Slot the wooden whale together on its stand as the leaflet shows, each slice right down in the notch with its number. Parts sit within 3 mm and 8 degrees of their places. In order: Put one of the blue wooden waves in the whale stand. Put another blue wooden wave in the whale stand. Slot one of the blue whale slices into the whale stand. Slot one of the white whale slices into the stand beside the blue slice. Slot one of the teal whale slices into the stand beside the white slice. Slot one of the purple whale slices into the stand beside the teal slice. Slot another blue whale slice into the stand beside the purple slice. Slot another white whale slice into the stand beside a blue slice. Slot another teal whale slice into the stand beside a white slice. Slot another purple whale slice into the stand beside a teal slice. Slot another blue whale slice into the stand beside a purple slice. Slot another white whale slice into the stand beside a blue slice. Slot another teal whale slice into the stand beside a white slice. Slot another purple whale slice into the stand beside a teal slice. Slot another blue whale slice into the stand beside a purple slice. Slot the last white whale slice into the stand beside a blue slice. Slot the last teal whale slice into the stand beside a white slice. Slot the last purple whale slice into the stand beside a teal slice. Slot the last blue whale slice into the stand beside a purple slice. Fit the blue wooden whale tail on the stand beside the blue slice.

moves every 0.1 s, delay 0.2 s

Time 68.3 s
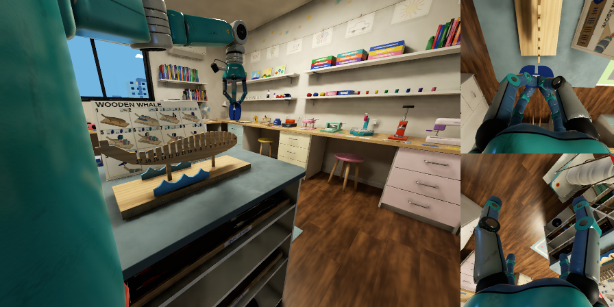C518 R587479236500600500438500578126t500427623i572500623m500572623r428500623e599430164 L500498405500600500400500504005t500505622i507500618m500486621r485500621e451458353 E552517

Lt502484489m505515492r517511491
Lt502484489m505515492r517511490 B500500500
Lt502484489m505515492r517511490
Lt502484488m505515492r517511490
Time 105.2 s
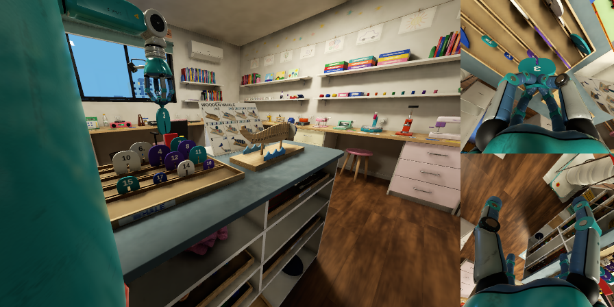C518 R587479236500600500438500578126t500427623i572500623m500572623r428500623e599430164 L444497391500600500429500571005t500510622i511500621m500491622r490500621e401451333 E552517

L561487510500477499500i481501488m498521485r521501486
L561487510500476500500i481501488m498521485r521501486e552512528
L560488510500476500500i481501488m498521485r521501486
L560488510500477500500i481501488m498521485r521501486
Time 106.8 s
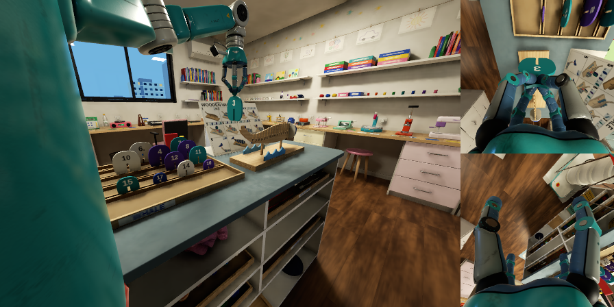C518 R587479236500600500438500578126t500427623i572500623m500572623r428500623e599430164 L500488402500600500400500506005t500510622i511500621m500491622r491500621e453459353 E552517

Lt499484490i481501488m497521485r521501486 B528500501
Lt499485490i481501488m497521485r521501486 B538500501
Lt499485490i481501488m497521485r521501486 B546500501
Lt499485490i481501488m497521485r521501486 B553500502
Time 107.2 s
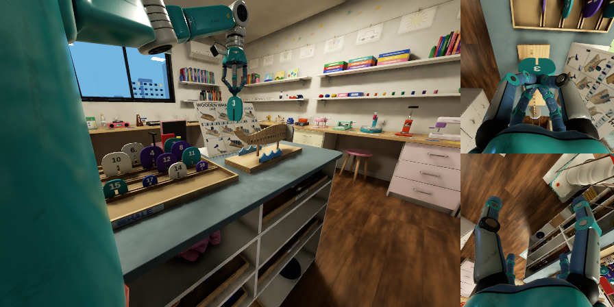C518 R587479236500600500438500578126t500427623i572500623m500572623r428500623e599430164 L500487402500600501400500505005t500510622i511500621m500491622r491500621e453459353 E552517

Lt499485491i481501488m497521485r521501486 B560500502
Lt499485491i481501488m497521485r521501486 B565500502
Lt499485491i481501488m496521485r521501486 B567500503
Lt499484490i481501488m496521485r521501486 B569501502
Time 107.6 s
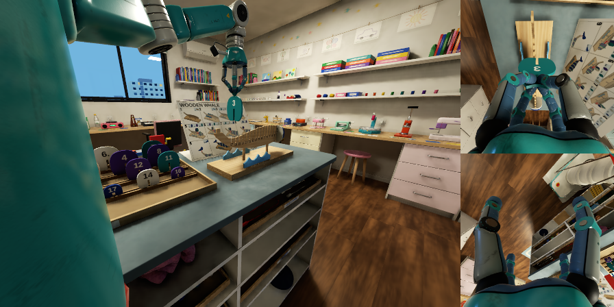C518 R587479236500600500438500578126t500427623i572500623m500572623r428500623e598430164 L500488402500600500400500505005t500510622i511500621m500491622r491500621e452459353 E552517

Lt499484490i481501488m496521485r521501485 B569501502
Lt499484490i481501488m496521485r521501485 B567501500
Lt499484490i481501488m496521485r521501485 B564501499
Lt499484490i481501488m496521485r521501485 B558501499
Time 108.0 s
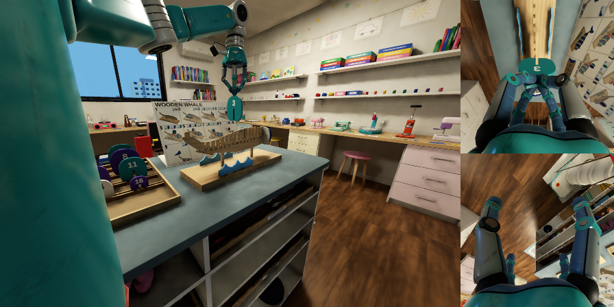C518 R587479236500600500438500578126t500427623i572500623m500572623r428500623e598430164 L500488402500600500400500505005t500510622i511500621m500491622r491500621e452459353 E552517

Lt499484490i481501488m496521485r521501485 B553501498
Lt499484490i481501488m496521485r521501485 B545500498
Lt499484490i481501488m496521485r521501485 B536500498
Lt499484490i481501488m496521485r521501485 B527500498
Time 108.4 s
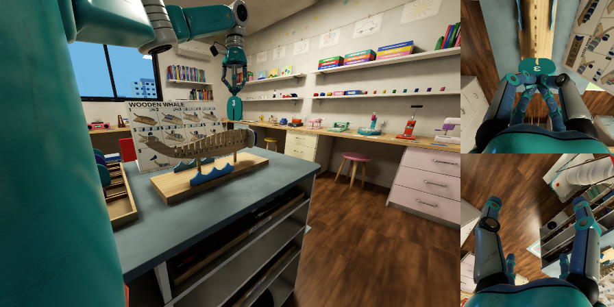C518 R587479236500600500438500578126t500427623i572500623m500572623r428500623e598430164 L500488402500600500400500505005t500510622i511500621m500491622r491500621e452459352 E552517

Lt499484490i481501488m496521485r521501485 B516500498
Lt499484490i481501488m496521485r522501485 B507500498
Lt499484490i482501488m496521485r522501485
Lt499484490i482501488m496521485r522501485
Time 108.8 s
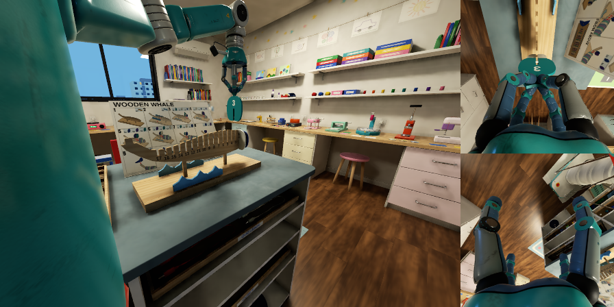C518 R587479236500600500438500578126t500427623i572500623m500572623r428500623e598430164 L500488402500600500400500505005t500510622i511500621m500491622r491500621e452459352 E552517

Lt499485490i482501488m496521485r522501485
Lt499485490i482501488m496521485r522501485
Lt499484490i482501488m496521485r522501485
Lt499485491i482502489m496521486r522501485
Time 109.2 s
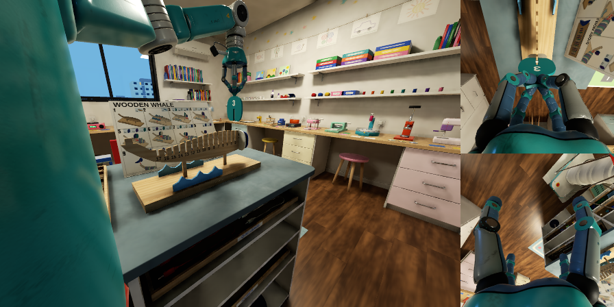C518 R587479236500600500438500578126t500427623i572500623m500572623r428500623e598430164 L500488402500600500400500505005t500510622i511500621m500491622r491500621e452459353 E552517

Lt499485491i482502489m496521486r522501485
Lt499485490i482502488m496521485r522502484
Lt499484490i482502489m496521486r522502485
Lt499484490i482502489m496521486r522502485
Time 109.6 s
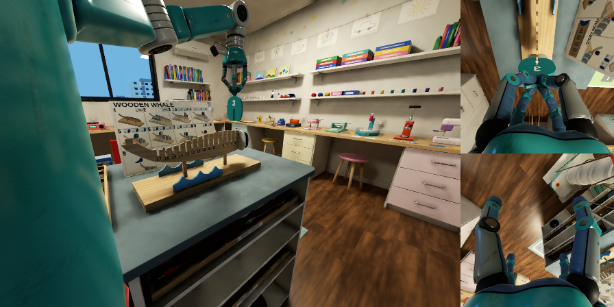C518 R587479236500600500438500578126t500427623i572500623m500572623r428500623e598430164 L500488402500600500400500505005t500510622i511500621m500491622r491500621e453459353 E552517

Lt499484490i482502488m496521485r522502484
Lt499485490i482502488m495521485r522502484
Lt499485490i482502488m495521485r522502484
Lt499484490i482502488m495521485r522502484
